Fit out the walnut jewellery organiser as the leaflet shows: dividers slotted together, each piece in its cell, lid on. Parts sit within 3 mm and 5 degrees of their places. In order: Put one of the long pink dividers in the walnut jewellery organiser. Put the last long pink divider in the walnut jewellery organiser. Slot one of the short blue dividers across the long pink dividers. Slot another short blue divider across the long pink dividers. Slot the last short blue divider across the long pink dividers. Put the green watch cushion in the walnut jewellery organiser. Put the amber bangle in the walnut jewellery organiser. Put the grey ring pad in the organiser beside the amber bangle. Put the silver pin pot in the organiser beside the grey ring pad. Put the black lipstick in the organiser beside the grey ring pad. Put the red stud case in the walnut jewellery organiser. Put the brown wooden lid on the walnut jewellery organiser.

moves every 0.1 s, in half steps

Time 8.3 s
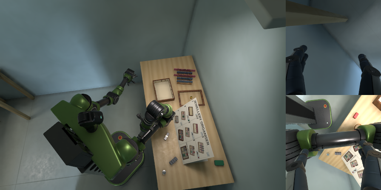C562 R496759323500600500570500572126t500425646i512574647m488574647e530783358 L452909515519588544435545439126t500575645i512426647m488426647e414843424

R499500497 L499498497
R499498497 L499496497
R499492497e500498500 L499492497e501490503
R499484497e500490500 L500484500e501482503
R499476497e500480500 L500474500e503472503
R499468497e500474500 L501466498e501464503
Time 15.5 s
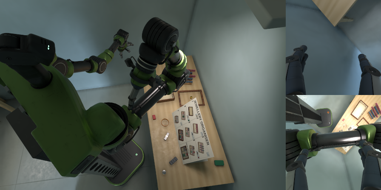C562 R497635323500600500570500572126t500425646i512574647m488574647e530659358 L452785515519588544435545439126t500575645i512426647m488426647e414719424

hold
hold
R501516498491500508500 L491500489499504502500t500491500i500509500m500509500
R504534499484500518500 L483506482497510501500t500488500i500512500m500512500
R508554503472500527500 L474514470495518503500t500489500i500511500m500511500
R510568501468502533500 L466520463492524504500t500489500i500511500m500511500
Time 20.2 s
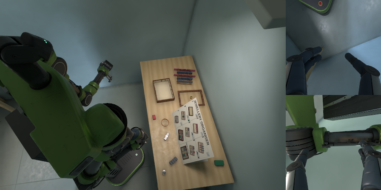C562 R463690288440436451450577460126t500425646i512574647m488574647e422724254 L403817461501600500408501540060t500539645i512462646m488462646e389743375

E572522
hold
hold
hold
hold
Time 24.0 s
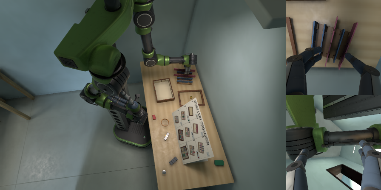C562 R458690351430436532442577527126t500425646i512574647m488574647e409724373 L586818482500600500495500600060t500539645i512462646m488462646e503743456

hold
hold
hold
L502506512500504500500t500498500i500502500m500502500
L502510522498508500500t500490500i500510500m500510500
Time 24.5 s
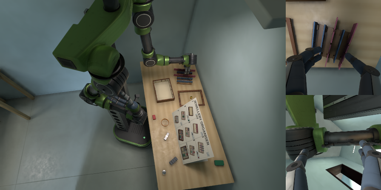C562 R457690351430436532442577527126t500425646i512574647m488574647e409724373 L586818482500600500496500600059t500539645i512462647m488462647e503743456

L503516538496512500500t500488500i500512500m500512500
L503520548496516500500t500488500i500512500m500512500
L505524556496518500500t500488500i500512500m500512500
L505528558496518500500t500488500i500512500m500512500
L505526550496516500500t500497499i500503499m500503499
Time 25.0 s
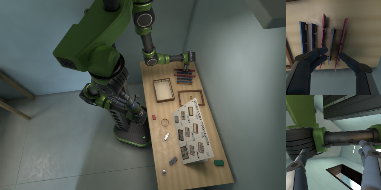C562 R457690351430436532442577527126t500425646i512574647m488574647e409724373 L587822491500600497506503600024t500521646i512480647m488480647e505742457

L503522536498512500500t500487495i500511497m500511497
L500520520t500498500i500502500m500502500
L498516508t500488496i500510497m500510497
L498516502t500503502i500500501m500500501
L500514500t500496499i500504499m500504499
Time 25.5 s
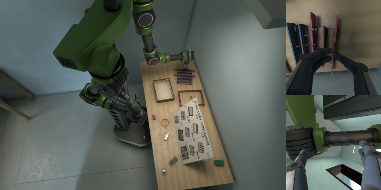C562 R457690351430436532442577527126t500425646i512574647m488574647e409724373 L587826496499600496511504599005t500511643i512489645m488489645e507742458

L500510500t500488495i500510497m500510497
Lt500499500i500501500m500501500
Lt500507503i500495502m500495502
hold
hold
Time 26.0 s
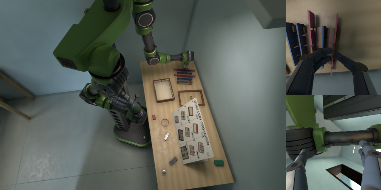C562 R457690351430436532442577527126t500425646i512574647m488574647e409724373 L587828496499600496511504599008t500513644i512488646m488488646e508742459

Li500498501m500498501
hold
hold
L498516500
L498532500t500497500i500504500m500504500
L498542500t500496501i500505500m500505500
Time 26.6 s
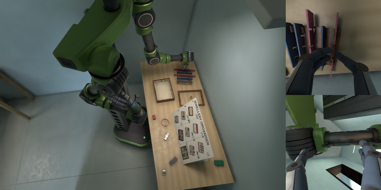C562 R457690351430436532442577527126t500425646i512574647m488574647e409724373 L587830496499600496511504599009t500514645i512487647m488487647e508742459

L500542500i500505500m500505500
L498530498t500496500i500505500m500505500
Lt500494500i500505500m500505500
Lt500494500i500505500m500505500
L498498500t500489495i500509496m500509496
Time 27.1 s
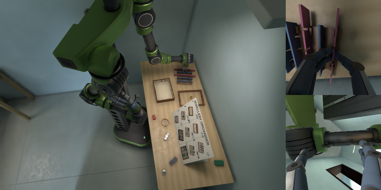C562 R457690351430436532442577527126t500425646i512574647m488574647e409724373 L587835496499600496511504599000t500509647i512492648m488492648e511741460

L498480500t500478486i500518490m500518490
L496460496500502500500t500471479i500524485m500524485
L484436480500512500500
L469428457500524500500i500525486m500524486
L444440425500542502500t500472483
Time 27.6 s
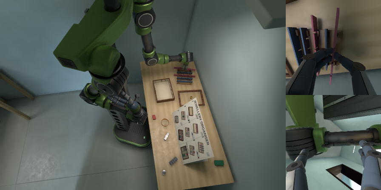C562 R458690351430436532442577527126t500425646i512574647m488574647e409724373 L585826492499600497519504598000t500507644i512493646m488493646e504743457

L422460398500558502500
L407480380498572502500
L401492374498578504500
L399494374496584504500
L397494374496588506500
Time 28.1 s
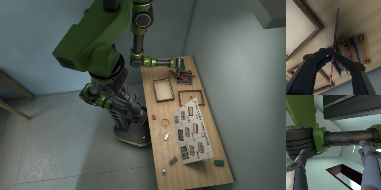C562 R457690351430436532442577527126t500425646i512574647m488574647e409724373 L567822469495600498563505577000t500507644i512493646m488493646e478742454

L393492378494594508500
L391490381494596510500
L398490392494592510500
L410492406494580510500
L436502433496560508500
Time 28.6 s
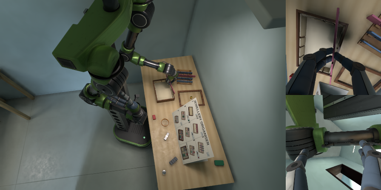C562 R457690351430436532442577527126t500425646i512574647m488574647e409724373 L547820447488599500596512527000t500507644i512493646m488493646e459736464

L461514459496538506500
L481522478
L492524490
L498518496
hold
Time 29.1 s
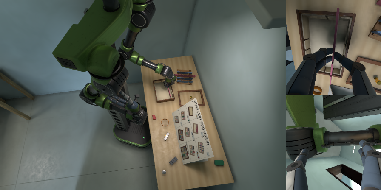C562 R457690351430436532442577527126t500425646i512574647m488574647e409724373 L543824443486599501598514515000t500507644i512493646m488493646e458735468

hold
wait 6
L502500498
hold
hold
hold
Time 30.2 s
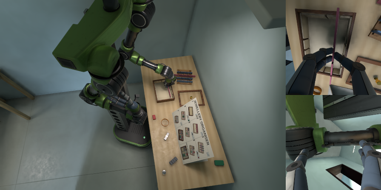C562 R457690351430436532442577527126t500425646i512574647m488574647e409724373 L543824443486599500598514515000t500507644i512493646m488493646e459735468

L500502500
L500504500502500498500
L502506500502500496500
L502508500
L500510500
L500510498
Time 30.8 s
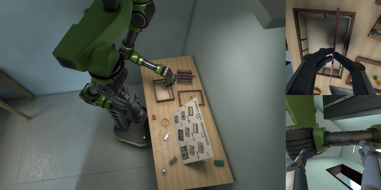C562 R457690351430436532442577527126t500425646i512574647m488574647e409724373 L544825443488599501598512515000t500507644i512493646m488493646e459735468

L500508496t500473484i500525486m500525486
L502506496
L500506498
L500508500
L500512500
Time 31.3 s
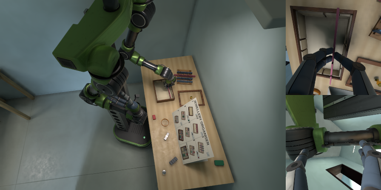C562 R457690351430436532442577527126t500425646i512574647m488574647e409724373 L544827443488599501598512515000t500508644i512493646m488493646e460736468

L500512500
L500512500498500498500
L500510502
L500508502
L500506500498500500500
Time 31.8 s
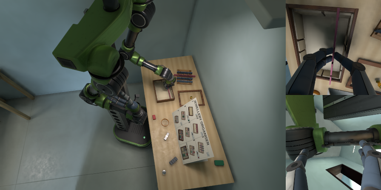C562 R457690351430436532442577527126t500425646i512574647m488574647e409724373 L544829443488599500598511515000t500508644i512493646m488493646e460736468

hold
hold
hold
L500506500
L498512500498500498500
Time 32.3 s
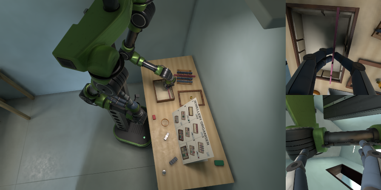C562 R457690351430436532442577527126t500425646i512574647m488574647e409724373 L544830443488599500598512515000t500508644i512493646m488493646e460736467

L498516500
L498516500498500498500t500479489i500520490m500520490
L498512500t500493497i500507497m500507497
L500508500t500501500i500499500m500499500
Lt500502500i500498500m500498500
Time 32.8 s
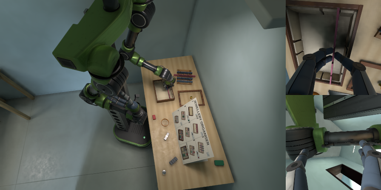C562 R457690351430436532442577527126t500425646i512574647m488574647e409724373 L543833443489599499598511515001t500510645i512492647m488492647e460736467

Lt500503500i500497500m500497500
Lt500503500i500497500m500497500
hold
Li500497500m500497500
Lt500502500
Li500498500m500498500
hold
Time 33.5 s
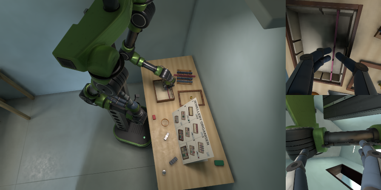C562 R457690351430436532442577527126t500425646i512574647m488574647e409724373 L543833443489599499598511515011t500514645i512486647m488486647e460736467

hold
L500498500
hold
L500496500
L500478500
L504460504500496500500
L528448521500476498500
L555450543500454494500
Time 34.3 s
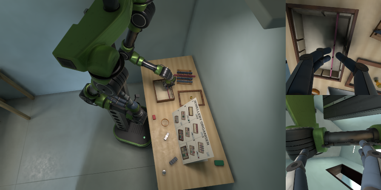C562 R457690351430436532442577527126t500425646i512574647m488574647e409724373 L544828444490599498598510518011t500514645i512486647m488486647e458735467

L586464568502428492500
L606478586504410490500
L620488595508400490500
L626494601510396490500
L630496601512394492500
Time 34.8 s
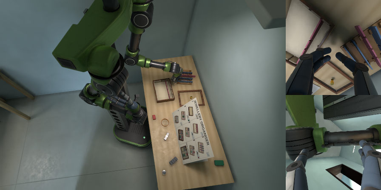C562 R457690351430436532442577527126t500425646i512574647m488574647e409724373 L564823459497600497572504569011t500514645i512486647m488486647e472740457

L628496601512396492500
L616496593514404494500
L600500578512416496500
L571510556510440498500
L541520533506464498500
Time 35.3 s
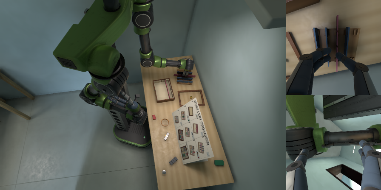C562 R458690351430436532442577527126t500425646i512574647m488574647e409724373 L586823477501600503519497598011t500514645i512486647m488486647e500743455

L518524514
L506524504502494500500
L500516500
L500508500
hold
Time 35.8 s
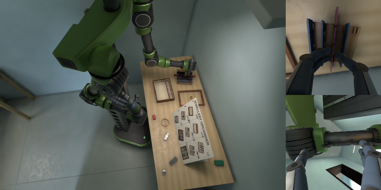C562 R457690351430436532442577527126t500425646i512574647m488574647e409724373 L589828478500600505511495599011t500514645i512486647m488486647e506742455

hold
hold
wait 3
L496498500
hold
hold
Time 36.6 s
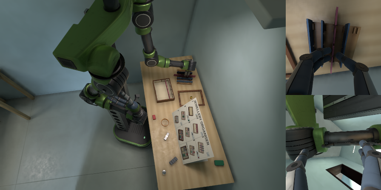C562 R457690351430436532442577527126t500425646i512574647m488574647e409724373 L588828479500600505511495599011t500514645i512486647m488486647e506742455

hold
L498516500
L496532498t500497501i500504500m500504500
L496544500t500496501i500505500m500505500
L496542500t500496500i500505500m500505500
L498530500t500494500i500505500m500505500
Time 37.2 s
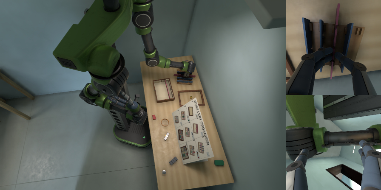C562 R457690351430436532442577527126t500425646i512574647m488574647e409724373 L588833479500600505512495599004t500511646i512490647m488490647e508742455

Lt500494500i500505500m500505500
Lt500494497i500504498m500504498
L498498500t500484490i500513493m500513493
L498480500t500474482i500522487m500521487
L496458498500496500500t500472481i500524487m500523487
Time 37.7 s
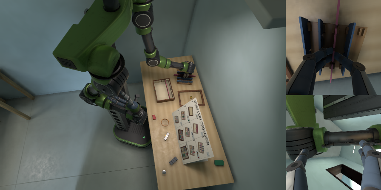C562 R457690351430436532442577527126t500425646i512574647m488574647e409724373 L588835478500600505511495599000t500508644i512493646m488493646e508742455

L480436488498482500500
L459426473494464500500t500474483
L429440452488440500500
L405460438486418498500
L390482427484404496500
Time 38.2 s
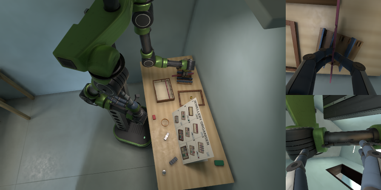C562 R457690351430436532442577527126t500425646i512574647m488574647e409724373 L579823472501600500484500599000t500507644i512493646m488493646e499743455

L382496423482398496500
L380502419482396494500
L378502419484394492500
L378502419486394492500
L378502421488394490500
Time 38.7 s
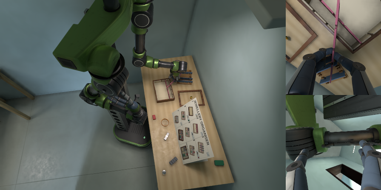C562 R457690351430436532442577527126t500425646i512574647m488574647e409724373 L556823456510599493424513564000t500507644i512493646m488493646e481742456

L380500421490394492500
L388496425492394494500
L407488440494404502500
L431484456494418510500
L459494473496442514500
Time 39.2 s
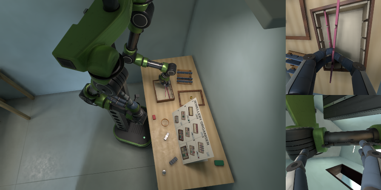C562 R457690351430436532442577527126t500425646i512574647m488574647e409724373 L536821443517599498402517502000t500507644i512493646m488493646e464738461

L478508486496464512500
L490518494t500475484i500524486m500523487
L496522498498492504500
hold
L500510500
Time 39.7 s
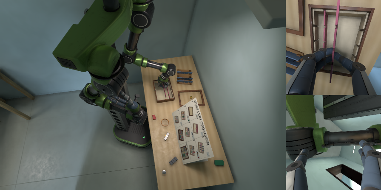C562 R457690351430436532442577527126t500425646i512574647m488574647e409724373 L533824441512599499402512485000t500507644i512493646m488493646e464738461

hold
hold
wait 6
L502500498
hold
hold
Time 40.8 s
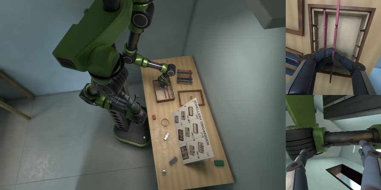C562 R457690351430436532442577527126t500425646i512574647m488574647e409724373 L534825441512599499402512485000t500507644i512493646m488493646e465738461

L500500500
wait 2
L500502500
L504504498498500500500
L504506498
L504508498
L502510500
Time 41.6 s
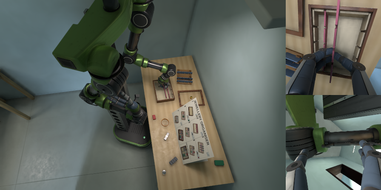C562 R457690351430436532442577527126t500425646i512574647m488574647e409724373 L534825441512599498402512485000t500507644i512493646m488493646e466739460

L500510502t500475486m500524487
L500508504
hold
L500506502
L500510500
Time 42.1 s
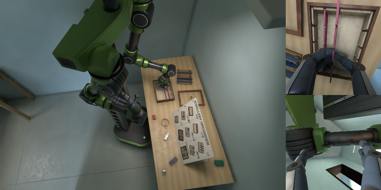C562 R457690351430436532442577527126t500425646i512574647m488574647e409724373 L534827441512599498402512485000t500507644i512493646m488493646e466739460

L500512500
L500512500
L500510500502500500500
L500508498
L500506498
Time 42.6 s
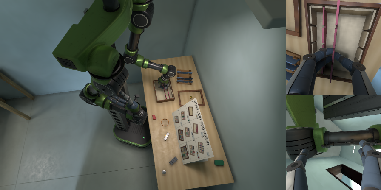C562 R457690351430436532442577527126t500425646i512574647m488574647e409724373 L534829441512599499402512485000t500507644i512493646m488493646e467739460

L500504498502500500500
L500502500
hold
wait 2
L500498500
L500498500498500500500
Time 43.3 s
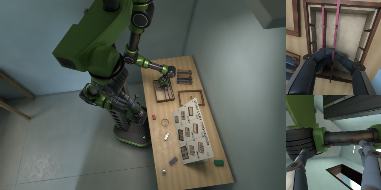C562 R457690351430436532442577527126t500425646i512574647m488574647e409724373 L534830441512599499402512485000t500507644i512493646m488493646e467739460

L498496502496500500500
L498496502
hold
L500500500500500500500
L500504498504500500500t500475485i500525485m500524486
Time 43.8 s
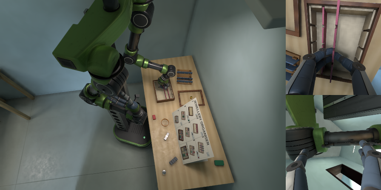C562 R457690351430436532442577527126t500425646i512574647m488574647e409724373 L534829441512599498402512485000t500507644i512493646m488493646e467739460

L500506498506500500500
hold
L500504498504500500500
hold
hold
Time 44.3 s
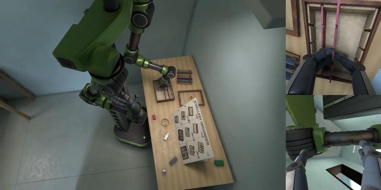C562 R457690351430436532442577527126t500425646i512574647m488574647e409724373 L534830441512599501402512486000t500507644i512493646m488493646e467739461

hold
hold
L500506500
L502512500500500502500
L502518500
L502520500502500502500
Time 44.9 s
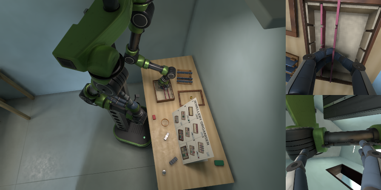C562 R457690351430436532442577527126t500425646i512574647m488574647e409724373 L534832441511599501402511486000t500508644i512493646m488493646e469740460

L500520500502500502500
L500520500t500481490i500519490m500519490
L500514500t500493497i500507497m500507497
Lt500501500i500499500m500499500
Lt500502500i500498500m500498500
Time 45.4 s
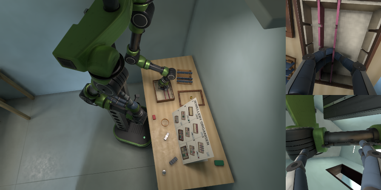C562 R457690351430436532442577527126t500425646i512574647m488574647e409724373 L534835441510599502402511486001t500510645i512491646m488491646e471740460

Lt500503500i500497500m500497500
Lm500497500
Li500498500
Lt500502500i500498500m500498500
Li500497500m500498500
Lt500502500
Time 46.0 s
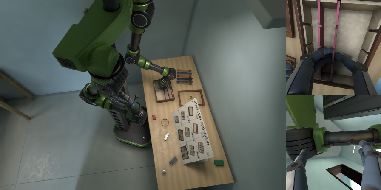C562 R457690351430436532442577527126t500425646i512574647m488574647e409724373 L534835441510599502402511486009t500513645i512487646m488487646e471740460

Lt500502501
hold
L500496500
L500478500m500499500
L504458502500496500500
L524444511500480502500
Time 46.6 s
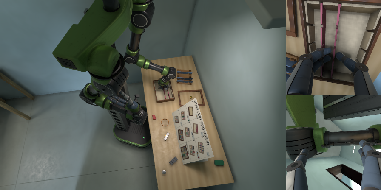C562 R457690351430436532442577527126t500425646i512574647m488574647e409724373 L535831441510599502402511485012t500515646i512486646m488486646e470740460

L548444521500458504500
L579462536498432504500
L601484546498412504500
L617500553498400506500
L623504557498394506500
